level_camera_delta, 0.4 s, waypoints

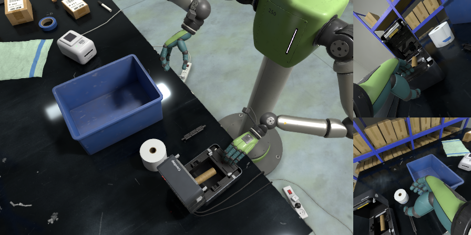R -28 808 719, 5 70 -71, -98 17 9, 52, tips 15 13 124, 21 80 126, 4 80 125, -12 80 122, -27 85 109. L 202 1155 510, -37 89 -28, 70 46 54, 54, tips 15 -13 124, 21 -81 125, 4 -81 126, -12 -82 122, -27 -84 109. Camera 1225, -2 85 52, 100 3 0

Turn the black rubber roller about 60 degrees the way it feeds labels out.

R519539461506472521492t500506499i500495499m500497500r500497500l500495500 L503517503t500501500i500500500m500500499r500500500
